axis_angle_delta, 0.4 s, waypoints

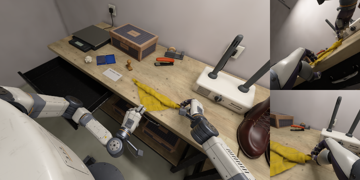R 621 -185 946, 30 50 -81, 94 0 34, 0, tips 15 43 124, 23 53 125, 6 54 125, -10 43 56, -22 42 51. L 466 -25 906, 81 12 -57, -57 -8 -82, 44, tips 15 -17 125, 24 -76 126, 6 -76 125, -10 -40 66, -21 -39 60. Base. Camera 166 -186 1510, 52 37 -77, 61 -79 3

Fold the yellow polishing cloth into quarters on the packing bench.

right position: 0.0 0.0 0.0; thumb: 0.1 0.9 -0.3; index: -0.1 -0.4 -0.2; middle: 0.0 -0.5 -0.3; ring: 0.0 0.0 0.0; little: 0.0 0.0 0.0
left position: 0.9 0.2 0.2; rotation: -0.74 0.67 -0.11 0.8; thumb: 0.0 0.1 0.0; middle: 0.0 0.1 0.0; ring: 0.0 0.0 0.0; little: 0.0 0.0 0.0
base: 0.0 0.0 0.0
